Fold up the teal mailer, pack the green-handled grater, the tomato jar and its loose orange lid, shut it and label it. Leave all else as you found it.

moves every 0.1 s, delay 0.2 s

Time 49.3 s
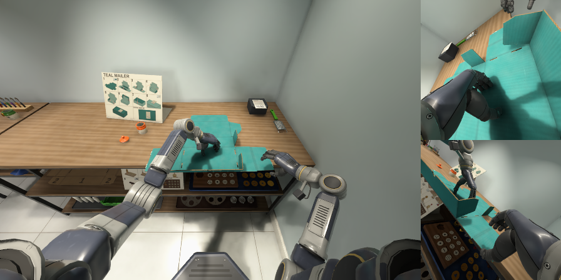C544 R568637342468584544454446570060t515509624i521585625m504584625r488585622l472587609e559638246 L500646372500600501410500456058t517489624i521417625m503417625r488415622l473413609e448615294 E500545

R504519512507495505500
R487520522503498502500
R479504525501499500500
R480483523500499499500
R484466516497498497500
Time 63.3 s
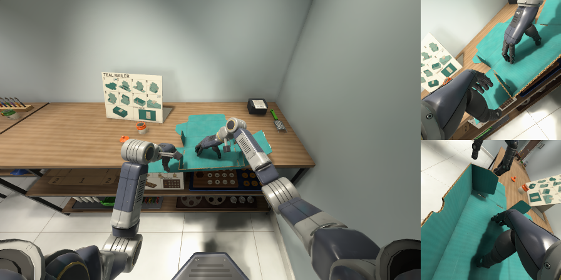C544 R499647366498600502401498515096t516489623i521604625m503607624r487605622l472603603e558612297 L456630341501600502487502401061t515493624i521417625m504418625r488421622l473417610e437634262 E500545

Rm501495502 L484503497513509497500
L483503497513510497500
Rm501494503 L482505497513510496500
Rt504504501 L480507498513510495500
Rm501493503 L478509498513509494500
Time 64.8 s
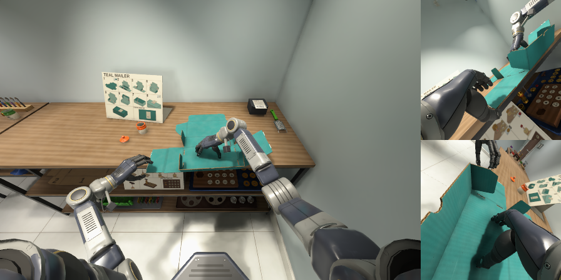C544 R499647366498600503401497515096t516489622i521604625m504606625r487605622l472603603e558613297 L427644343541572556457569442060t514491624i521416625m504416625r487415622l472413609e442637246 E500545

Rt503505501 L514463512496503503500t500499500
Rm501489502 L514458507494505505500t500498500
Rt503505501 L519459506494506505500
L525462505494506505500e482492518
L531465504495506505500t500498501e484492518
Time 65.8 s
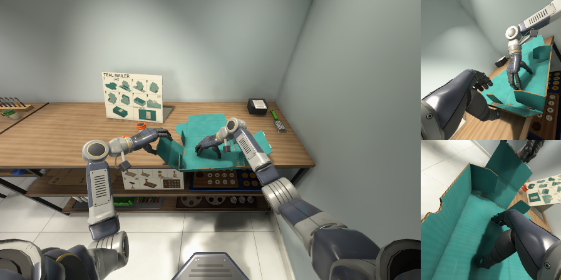C544 R498647366498600503401497516096t516488622i521604625m504606625r487605622l472603603e558613297 L453613353538585537439553441061t514492625i521416625m504416625r487415622l472413609e428631263 E500545

L548500503495506505500t502499500
Rt502506501m501488502 L530500498495505506500
L498493489494504508500
L474488484494503508500
Rm501487502 L467486482493503508500
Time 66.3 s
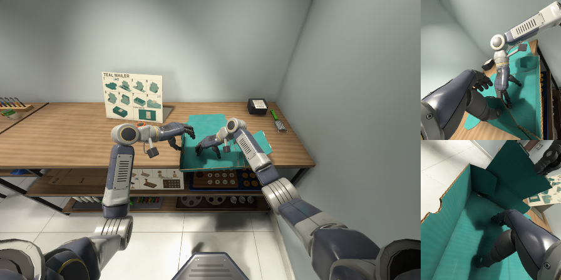C544 R498647366497600503401497516096t515488623i521604625m504605625r487605622l472603603e558613297 L474610353529593523427538443059t515490625i521416625m504416625r487415622l472413609e427625276 E500545

L475489486494503507500
L488495494
Rt502505501m501486503 L497500499t500500499
hold
Lt499501500
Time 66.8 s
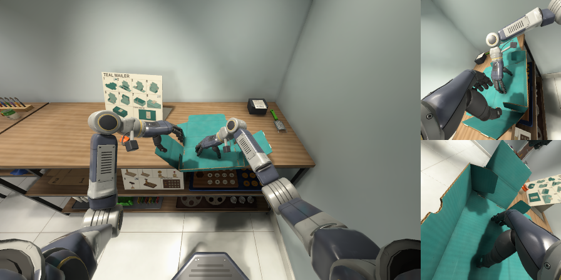C544 R499647366498600503401497516096t515489623i521604625m504606625r487605622l472603603e558613297 L462605346520597514421525444059t516490625i521416625m504416625r487415622l472413609e421620279 E500545

Rm501485503
hold
Rt501505501 L502500500
Rm502484502
L502500500
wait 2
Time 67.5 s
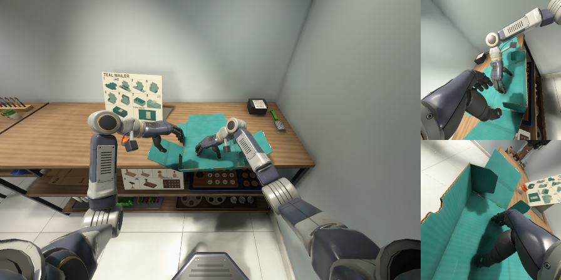C544 R498647366497600503401497516096t515489623i521604625m504606625r487605622l472603603e558613297 L462605346520597514421524444060t515490625i521416625m504416625r487415622l472413609e421621279 E500545

Rm501484502 L502506519500506505500t500496500i500504500m500504500r500504500l500504500
Rm501483502 L503512537499511509500t500489500i500512500m500512500r500512500l500512500e494477526
L503515543499513510500t500488500i500512500r500512500l500512500e495471530
Rm502483502 L503515543500514510500t500494500i500507500m500506500r500507500l500505500
L501516544501515509500t500492499i500504500m500501500r500505500l500504500
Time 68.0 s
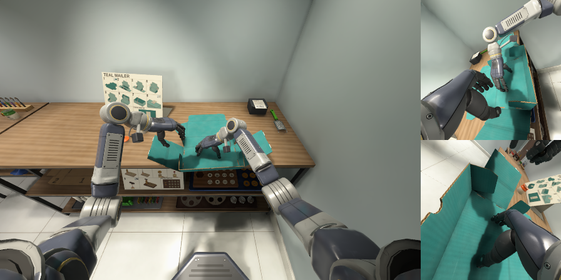C544 R498647366497600503401497516096t515489623i521604625m504605625r487605622l472603603e558613297 L463608356513599511414517452046t515484625i521423625m504423625r487422622l472421609e420616285 E500545

L499518544501515507500t500499500m500503500
L497518542501514506500t500494499i500504499m500502500r500502500
R504520495m501482502 L497517539501513505500t501484496i500510498m500506499
R504521495 L498521534502511504500t500496499i500502500m500501500
Rt500505501 L498530527502509503500t501491498i500505499m500503499
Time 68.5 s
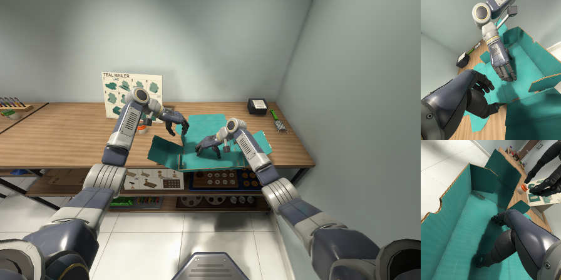C544 R498647366497600503401497516096t515489623i521604625m504605625r487605622l472603603e558613297 L461619381501600509402503480027t515473623i521432625m504429625r488429622l472427609e426594304 E500545

R505522495 L499533517501505502500t499509502i500495501m500498501
L500529508m500499501
L500519503
L500509501t500504501
Rt500506501
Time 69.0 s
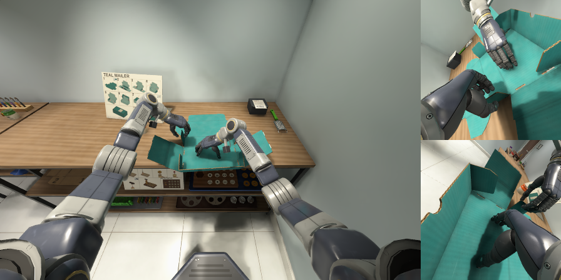C544 R498647366497600503401497516096t515488623i521604625m504605625r487605622l472603603e558613297 L461633389499599510401500488030t515475624i521431625m504430625r488429622l472427609e433587309 E500545

Rm502482503 Lt501500500m500501500r500501500l500501500
Lt500495500i500504500m500505500r500506500l500505500
Lm500505500
Li500504500m500506500r500506500l500505500
Lt500496500i500504500m500506500r500506500l500505500
Lt500496500i500504500m500506500r500506500l500505500
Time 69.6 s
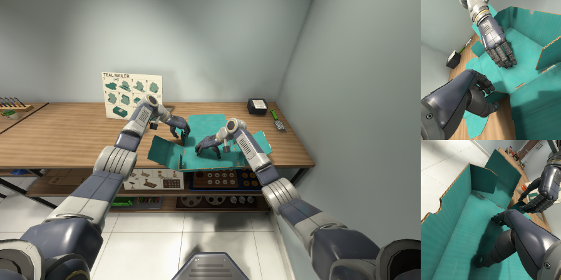C544 R498647366497600503401497516096t515488623i521604625m504605625r487605622l472603603e558613297 L461634389499599510401500488024t515473624i521434625m504434626r488434622l472432609e433587309 E500545

Lt500496500i500504500m500506500r500506500l500506500
Lt500496500i500505500m500506500r500506500l500506500
Lt500496500i500504500m500506500r500506500l500506500
Lt500496500i500505500m500506500r500506500l501506500
Rt499506501m501481502 Lt500496500i500505500m500506499r500505500l501506500
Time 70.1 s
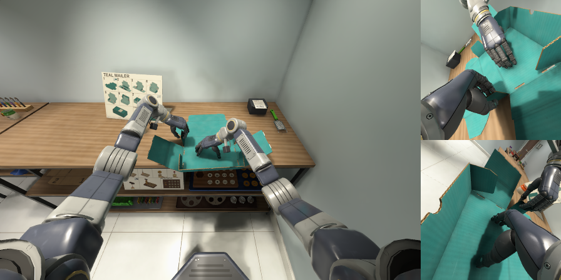C544 R498647366497600503401497516096t515488623i521604625m504605625r487605622l472603603e558613297 L461634389499599510401500488011t515467624i521440625m504443626r487443622l472440609e433587309 E500545

Lt500495500i500505500
Lt500499500i500505500m500501499
Li500505500
Lt501486495i500506498m500504498r500503499l500504500
Rm502481503 Lt503474489i499511494m501508496r501504498
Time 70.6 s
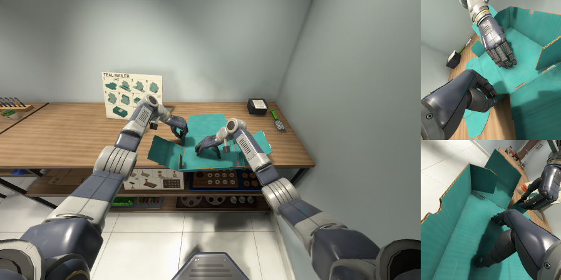C544 R498647366497600503401497516096t515488623i521604625m504605625r487605622l472603603e558613297 L461633389499599510401500488002t515464625i521446626m504448626r487448622l473447609e433587309 E500545

Lt504466483i499514492m501510495r501506497
Lt504468484m501510495
Rm501480502 L501500501500500500500
hold
Lm500510495
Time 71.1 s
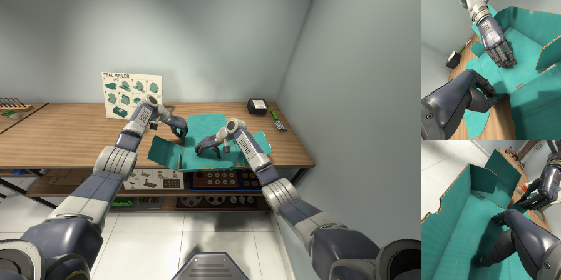C544 R498647366497600503401497516096t515488623i521604625m504605625r487605622l472603603e558613297 L461634389499599511401500489000t515461624i522449624m505448625r487449622l473450610e433587309 E500545

L500500500
L501500497503500501500
L503499490507500501500
L505499485510499501500
L506501482512499500500r501506497l500501499
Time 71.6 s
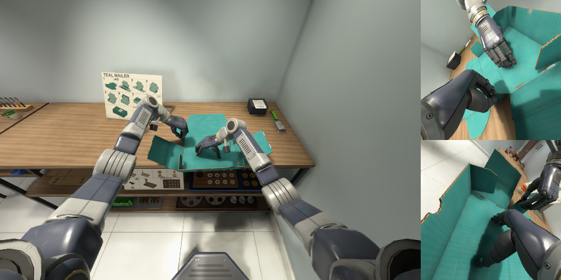C544 R498647366497600503401497516096t515488623i521604625m504605625r487605622l472603603e558613296 L461633387498599516401500490000t515461624i522449624m504449625r487449622l473450609e430594305 E500545

L506504480514500501500e486538469
Rt498506501 L507507478514500501500e489536467
L509509476512500500500
L509512477t507468484i498512494l502502500
R505522496 L509515480496499500500
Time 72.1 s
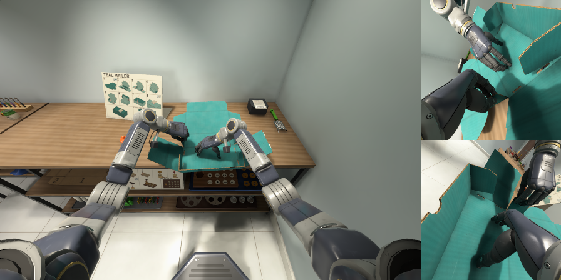C544 R498647366497600503401497516096t515488623i521604625m504604625r487605622l472603603e558613297 L464633379497590543401501489000t512462624i522450624m504449625r487449621l472449609e424614289 E500545

L509518483489499499500t510467484i498511495r501505498l502503499
L508520485485500498500
L507523489483500499500t512468484i498512494r501504498l500504498
L506524493484500499500
L504519496489500499500t511470485i499517492l499501500
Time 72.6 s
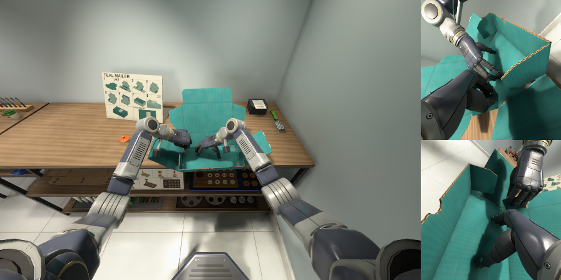C544 R498647367497600503401497516096t515488623i521604625m504604625r487605622l472603603e558613297 L468639371498595530401501489000t512460623i521447625m504449625r487450621l474451609e425616288 E500545

hold
Lt507473486i500520490m501510495r500501500
hold
L500506500t505475488i502515493m500508496
L500511499t503480492i499512495r500500501
